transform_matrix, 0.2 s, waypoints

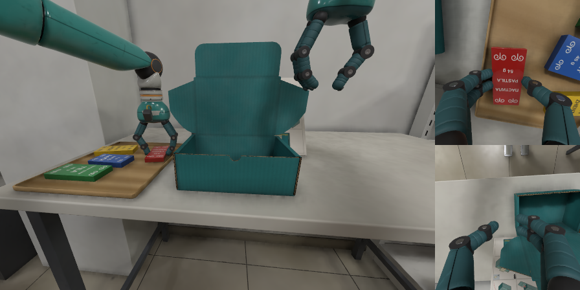R 513 -150 215, 0 1 -100, 1 100 1, 30, tips 0 -24 146, 12 23 146, -12 23 147. L 649 236 27, 0 0 -100, -21 98 0, 47, tips 0 32 145, 12 -32 146, -12 -32 146. Base. Head 5 18. Camera 196 8 193, 95 9 -30, 9 -100 0
right matrix: -1.000 0.014 -0.003 0.513 0.014 1.000 0.010 -0.150 0.003 0.010 -1.000 0.215; gripper: 0.030; thumb: 0.000 -0.024 0.146; index: 0.012 0.023 0.146; middle: -0.012 0.023 0.147
left matrix: -0.978 -0.208 0.000 0.649 -0.208 0.978 0.004 0.236 -0.001 0.004 -1.000 0.027; gripper: 0.047; thumb: 0.000 0.032 0.145; index: 0.012 -0.032 0.146; middle: -0.012 -0.032 0.146
base: 0.000 0.000 0.000
head: 0.091 0.308

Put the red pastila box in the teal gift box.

right matrix: -1.000 0.015 -0.002 0.513 0.015 1.000 0.010 -0.150 0.003 0.010 -1.000 0.215; thumb: 0.000 -0.024 0.145; middle: -0.012 0.024 0.147
left matrix: -0.983 -0.184 0.003 0.630 -0.184 0.983 0.004 0.253 -0.003 0.003 -1.000 0.079; gripper: 0.032; thumb: 0.000 0.019 0.142; index: 0.012 -0.021 0.144; middle: -0.012 -0.021 0.144
